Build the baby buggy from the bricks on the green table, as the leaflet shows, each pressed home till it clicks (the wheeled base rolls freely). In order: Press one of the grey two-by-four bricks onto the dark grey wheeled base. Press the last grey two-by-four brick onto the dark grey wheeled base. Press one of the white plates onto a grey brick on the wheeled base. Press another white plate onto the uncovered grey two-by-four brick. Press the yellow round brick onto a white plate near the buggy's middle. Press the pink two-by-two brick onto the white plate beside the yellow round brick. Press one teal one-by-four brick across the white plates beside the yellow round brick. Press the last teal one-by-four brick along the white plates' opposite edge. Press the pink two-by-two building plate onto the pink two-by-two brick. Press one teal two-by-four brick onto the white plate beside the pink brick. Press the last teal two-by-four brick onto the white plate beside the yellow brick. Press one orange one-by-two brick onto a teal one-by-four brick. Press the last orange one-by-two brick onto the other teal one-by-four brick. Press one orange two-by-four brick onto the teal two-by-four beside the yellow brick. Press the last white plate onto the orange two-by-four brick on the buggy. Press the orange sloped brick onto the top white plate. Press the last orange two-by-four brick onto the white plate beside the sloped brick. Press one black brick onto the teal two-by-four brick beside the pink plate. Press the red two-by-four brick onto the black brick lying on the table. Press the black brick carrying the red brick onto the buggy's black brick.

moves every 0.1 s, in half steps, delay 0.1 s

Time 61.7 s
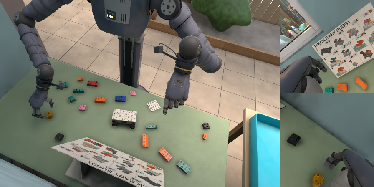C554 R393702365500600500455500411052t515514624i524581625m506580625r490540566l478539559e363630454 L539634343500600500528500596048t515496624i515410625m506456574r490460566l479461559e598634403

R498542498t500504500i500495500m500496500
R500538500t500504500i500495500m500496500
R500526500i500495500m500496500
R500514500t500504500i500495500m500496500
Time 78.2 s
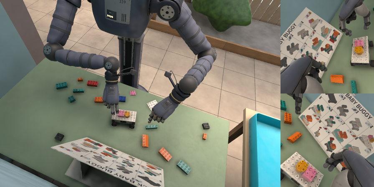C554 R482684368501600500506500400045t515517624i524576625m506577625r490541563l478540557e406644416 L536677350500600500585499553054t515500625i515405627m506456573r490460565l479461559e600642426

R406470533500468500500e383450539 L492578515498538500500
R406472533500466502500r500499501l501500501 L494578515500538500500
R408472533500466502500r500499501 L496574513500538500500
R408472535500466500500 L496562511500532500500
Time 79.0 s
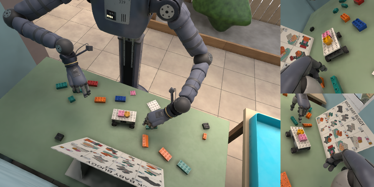C554 R445672381500600500550499414045t515517624i524576625m506577625r490541566l479539559e361620442 L534702354500600500599500513059t515505624i515406627m506456574r490460566l478461559e596646423

R445484521502480502500e469446547
R469492509502488500500
hold
R500502500 L500500500
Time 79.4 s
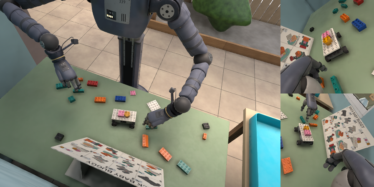C554 R432668386500600500563500422045t515517624i524576625m506577625r490541566l479539560e354608453 L535702355500600500599500512059t515505624i515406627m506456574r490460566l478461559e596646423

hold
L500502500t500495500
L500518498t500494500i500497498
L497534496t500494500i500497498
L498542498t500494500i500497498
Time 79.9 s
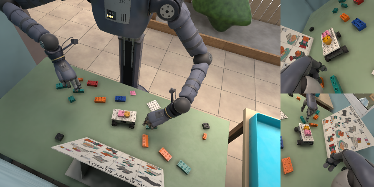C554 R432669386500600500563500422045t515517624i524576625m506577625r490541566l479539560e354609453 L535703354500600500599500512055t515501624i515406627m506456574r490460566l478461559e595647423

L500540500t500494500i500496498
L502526502498500500500t500494500i500496498
L500512500t500494500i500491498
L500504500t500495500
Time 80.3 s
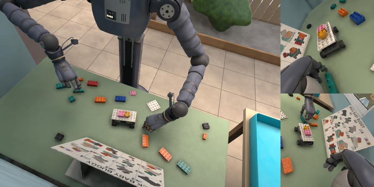C554 R432669386500600500563500422045t515517624i524576625m506577625r490541566l479539560e354609453 L534711354500600500599500512047t515494624i515407627m506456574r490460566l478461559e593649423

Lt500495500
Lt500496500
Lt500496500
Lt500497500
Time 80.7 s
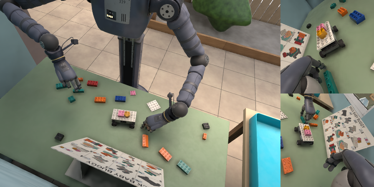C554 R432669386500600500563500422045t515517624i524576625m506577625r490541566l479539560e354609453 L534712354500600499599500512046t515488624i515399625m506456574r490460566l478461559e592649423

Lt500497500
Lt500497500
hold
Lt500498500
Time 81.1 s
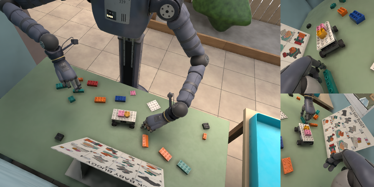C554 R432669386500600500563500422045t515517624i524576625m506577625r490541566l479539560e354609453 L534712354500600499599500512042t515485624i515399625m506456574r490460566l478461559e592649423

hold
Lt500501500i500502501
Lt500495499i500508502m500500498r500500499l501500499
Lt500499500i500504500m500500501r500500501l501500500
Lt500499500m500500501
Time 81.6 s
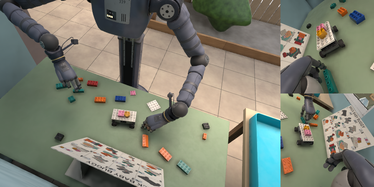C554 R432669386500600500563500422045t515517624i524576625m506577625r490541566l479539560e354609453 L534712354500600499599500512039t515483624i515401626m506456574r490460566l479461559e592649423

Lt500502500i500497499m500500501r500500501
Lt501493499i500506501m500500498r500500498l500500499
Lt501486498i500514502m500500497r500500497l500500497
Lt500500501i500503500m500500501r499500500l500500501
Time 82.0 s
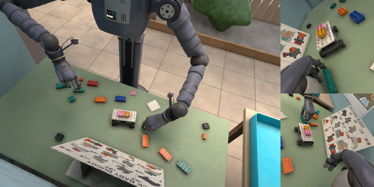C554 R432669386500600500563500422045t515517624i524576625m506577625r490541566l479539560e354609453 L534712354500600499599500512037t515482624i515403626m506456574r490460566l479461559e592649423

Lt500499500i500502500m500500501r500500501l500500501
Lt500493499i500508501m500500499r500500499l500500499
Lt501486497i501514501m500500497
Lt500494499i500506501m500500499r500500499l500500499
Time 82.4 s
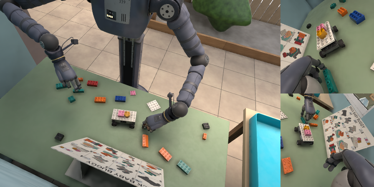C554 R432669386500600500563500422045t515517624i524576625m506577625r490541566l479539560e354609453 L534711354500600499599500512035t515481624i515405626m506456574r490460566l479461559e592649423

Lt500501501i500499500m500500502r500500501l500500502
Lt500503501i500497500l500500502
Lt500504500i500496500
Lt500505500i500496500
Lt500510500r500500501
Lt500514500i500501500
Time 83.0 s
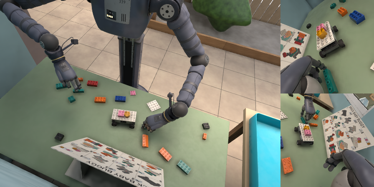C554 R432669386500600500563500422045t515517624i524576625m506577625r490541566l479539560e354609453 L534712354500600499599500512041t515484625i515401626m506456574r490460565l478461559e592649423

Lt500512500i500503500
Li500503499
Li500501499
L500494500t500502500i500501499
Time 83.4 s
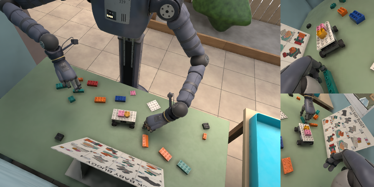C554 R432669386500600500563500422045t515517624i524576625m506577625r490541566l479539560e354609453 L534712354500600499599500512052t515498625i515406627m506456574r490460566l478461559e592649423

L500482500i500500499
L500464500e508494501
L500450500
L500458500
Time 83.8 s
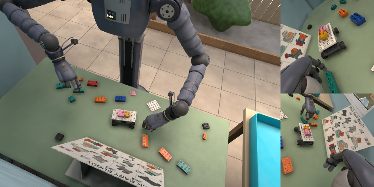C554 R432669386500600500563500422045t515517624i524576625m506577625r490541566l479539560e354609453 L534708354500600499599500512053t515500625i515407626m506456574r490460566l478461559e594649423

L500480500
hold
hold
L500498500t500505500i500495500
L500496502
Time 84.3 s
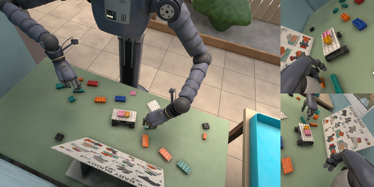C554 R432669386500600500563500422045t515517624i524576625m506577625r490541566l479539560e354609453 L534702354500600499599500512053t515500625i515407625m506456574r490460566l478461559e595647423

L502498502
L502500502
hold
hold
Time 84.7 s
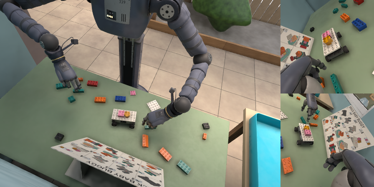C554 R432669386500600500563500422045t515517624i524576625m506577625r490541566l479539560e354609453 L535702354500600499599500512061t515505625i515402625m506456574r490460566l478461559e595647423

L492518499502500500500t500497500i500504500
L488536498502502500500t500496500i500505500
L489542498i500505500
L496540499t500497500i500505500
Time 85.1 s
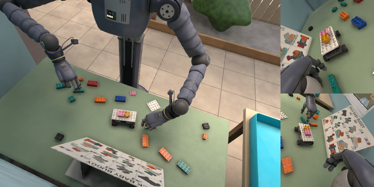C554 R432669386500600500563500422045t515517624i524576625m506577625r490541566l479539560e354609453 L533707354500600501599500511055t515502625i515406625m506456574r490460566l478461559e593648423

L500528500t500497500i500505500
L500514502t500497500i500505500
Lt500497500i500505500
L500500500t500497500i500505500
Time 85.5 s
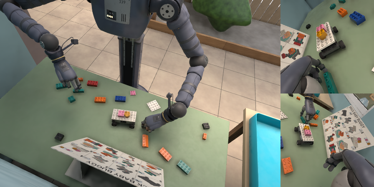C554 R432669386500600500563500422045t515517624i524576625m506577625r490541566l479539560e354609453 L533712354500600500599500511049t515498625i515412625m506456574r490460566l478461559e591650423

Lt500497500i500505500
Lt500497500i500505500
Lt500497500i500505500
Lt500497500i500505500
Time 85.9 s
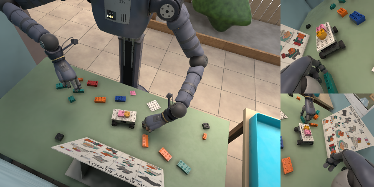C554 R432669386500600500563500422045t515517624i524576625m506577625r490541566l479539560e354609453 L533712354500600500599500511043t515495625i515418625m506456574r490460566l478461559e591650423

Lt500499500i500502500
Lt500492500i500508499m500500498r500500499l501500499
Lt501485499i501514498m500500497r500500497l501500497
Lt501483499i502517498m500500497
Lt501481499i502518498m500500497r500500497
Lm500500497r500500497l501499498
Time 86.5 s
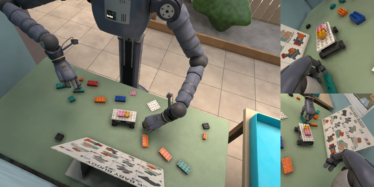C554 R432669386500600500563500422045t515517624i524576625m506577625r490541566l479539560e354609453 L533712354500600500599500511040t515493624i515420625m506456571r490460563l479461557e591650423

L500496500i501518497m500500497l501499498
L500472500m500500497r500500497l500499498
L498442500
L490416502500506500500m500500497r500499497l500500498
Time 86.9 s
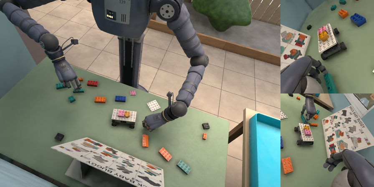C554 R432669386500600500563500422045t515517624i524576625m506577625r490541566l479539560e354609453 L533709354500600500599500511040t515494625i515421625m506456568r490460560l479460555e592650423

L478402501500510500500
L452408504500512500500m500500497r500499498l500499498
L424428506500512500500
L402458507500514500500m500499498r499499499l500499499e448526452
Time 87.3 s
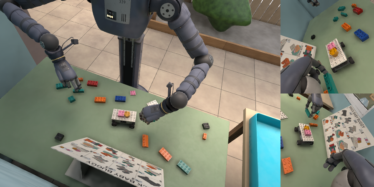C554 R432669386500600500563500422045t515517624i524576625m506577625r490541566l479539560e354609453 L527690354500600500600500506040t515494625i515421625m506456565r490459558l479460552e595645418

L392484507500514500500
L388506508500512500500
L396520506500512500500r500499499l500499499
L430536507
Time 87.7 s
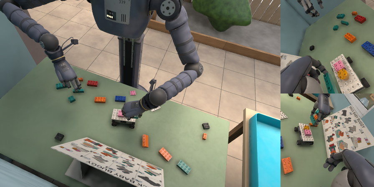C554 R432669386500600500563500422045t515517624i524576625m506577625r490541566l479539560e354609453 L502686356501600500600499495041t515494625i515421625m506455563r490458557l478459552e582651408

L466546503500504502500
L490534502500502502500
hold
hold
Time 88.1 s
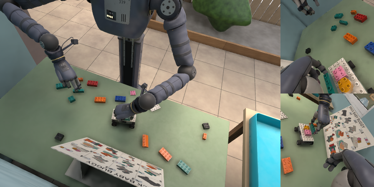C554 R432669386500600500563500422045t515517624i524576625m506577625r490541566l479539560e354609453 L495693357500600500600500491041t515494625i515421625m506455563r490458556l478458551e574655406

hold
L497506509500502500500
L494512515
L496512511
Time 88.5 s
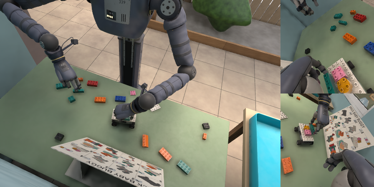C554 R432669386500600500563500422045t515517624i524576625m506577625r490541566l479539560e354609453 L495694357500600500600500491041t515494625i515421625m506455563r490458556l478458551e574655406

L499508504
L500510500
L500512500
hold
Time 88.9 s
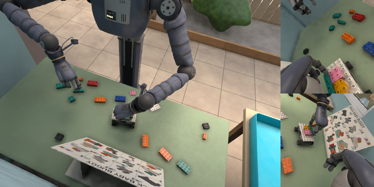C554 R432669386500600500563500422045t515517624i524576625m506577625r490541566l479539560e354609453 L494697359500600500600500490041t515494625i515421625m506455563r490458556l478458551e574656408

hold
L500510500t500477498i502520497r500499500
L500514500502500500500t501473497i503524495
L502518500i503525495
